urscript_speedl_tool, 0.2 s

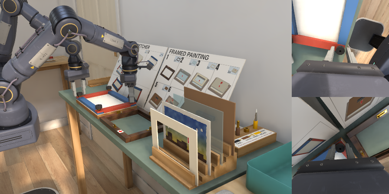R -82 387 1194, 0 100 0, -1 0 -100, 32. L -351 385 1324, -1 100 0, -77 0 -64, 38. Base. Camera 440, -2 31 95, 100 5 0

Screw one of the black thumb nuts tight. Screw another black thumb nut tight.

speedl(in_tool([0.000, 0.000, 0.000, 0.00, 0.04, -0.18]), a=5) # right
rq_move(255) # right
speedl(in_tool([0.002, -0.001, -0.001, -0.01, 0.01, -0.16]), a=5) # left
rq_move(255) # left
set_base([0.000, 0.000, 0.00])
